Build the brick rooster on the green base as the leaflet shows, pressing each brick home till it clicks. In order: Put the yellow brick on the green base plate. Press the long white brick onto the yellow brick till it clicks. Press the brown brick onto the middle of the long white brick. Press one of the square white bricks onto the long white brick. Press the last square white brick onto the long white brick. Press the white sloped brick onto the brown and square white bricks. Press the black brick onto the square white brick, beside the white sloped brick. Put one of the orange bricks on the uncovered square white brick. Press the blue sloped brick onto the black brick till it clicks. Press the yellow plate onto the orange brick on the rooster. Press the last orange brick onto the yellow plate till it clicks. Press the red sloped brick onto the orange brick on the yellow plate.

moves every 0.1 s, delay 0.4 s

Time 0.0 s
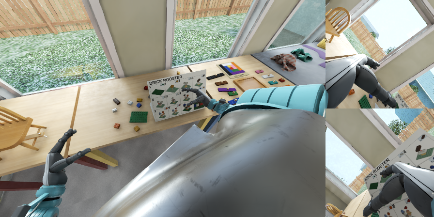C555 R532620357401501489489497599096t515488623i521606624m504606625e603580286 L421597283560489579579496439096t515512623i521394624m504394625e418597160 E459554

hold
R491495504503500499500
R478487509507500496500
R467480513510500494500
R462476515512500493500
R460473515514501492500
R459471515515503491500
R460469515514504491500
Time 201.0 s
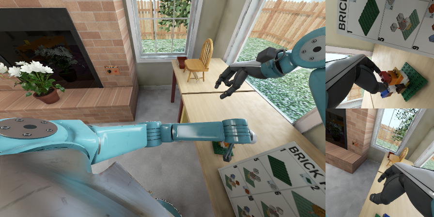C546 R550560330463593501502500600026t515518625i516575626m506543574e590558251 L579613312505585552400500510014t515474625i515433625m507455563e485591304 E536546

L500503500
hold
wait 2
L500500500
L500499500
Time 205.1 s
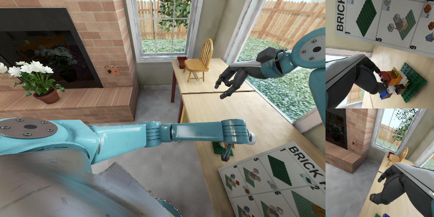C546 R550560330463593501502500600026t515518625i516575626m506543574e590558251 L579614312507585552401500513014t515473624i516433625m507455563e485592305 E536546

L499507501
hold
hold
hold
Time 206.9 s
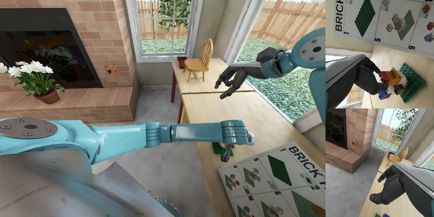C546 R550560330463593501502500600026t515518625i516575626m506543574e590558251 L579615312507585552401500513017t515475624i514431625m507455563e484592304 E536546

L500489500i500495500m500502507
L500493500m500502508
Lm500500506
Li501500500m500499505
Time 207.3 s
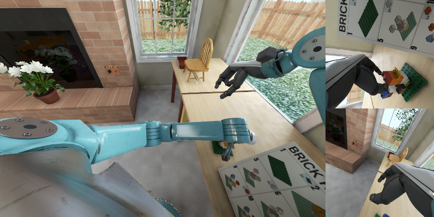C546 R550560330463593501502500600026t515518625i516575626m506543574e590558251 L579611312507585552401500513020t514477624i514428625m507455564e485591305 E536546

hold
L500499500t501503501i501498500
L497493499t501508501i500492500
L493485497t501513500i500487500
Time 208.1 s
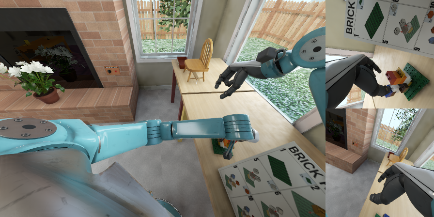C546 R550560330463593501502500600026t515518625i516575626m506543574e590558251 L578606311507585552401500513036t515488625i515418626m507456574e486590306 E536546

L470472489e491484522
L472475489e492479524
L476479491e494479521
L482484493e496482517
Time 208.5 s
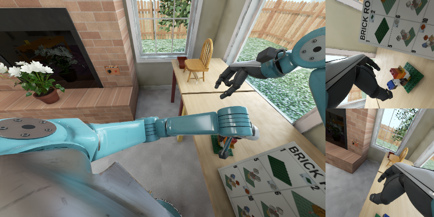C546 R550560330463593501502500600026t515518625i516575626m506543574e590558251 L567595307507585552401500513047t515496625i515411626m507456574e482588310 E536546

L490491497e498489510
hold
hold
L500500500
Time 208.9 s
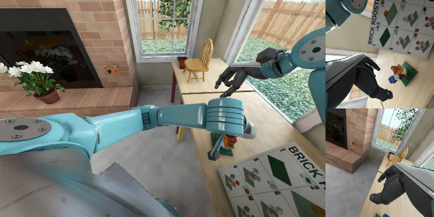C546 R550560330463593501502500600026t515518625i516575626m506543574e590558251 L557586303507585552401500513048t515496625i515411626m507456574e480580319 E536546

hold
hold
hold
hold
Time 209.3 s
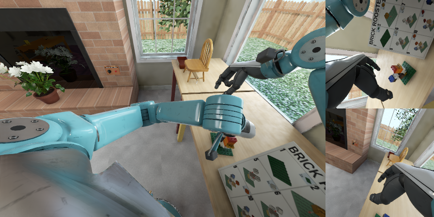C546 R550560330463593501502500600026t515518625i516575626m506543574e590558251 L556585303507585552401500513048t515496625i515411626m507456574e480579320 E536546

hold
hold
hold
hold
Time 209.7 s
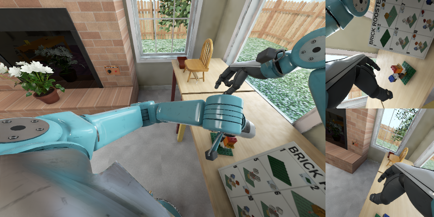C546 R550560330463593501502500600026t515518625i516575626m506543574e590558251 L556585303507585552401500513048t515496625i515411626m507456574e480579320 E536546

hold
hold
hold
hold
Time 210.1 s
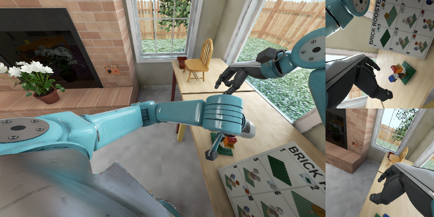C546 R550560330463593501502500600026t515518625i516575626m506543574e590558251 L556585303507585552401500513048t515496625i515411626m507456574e480579320 E536546

done
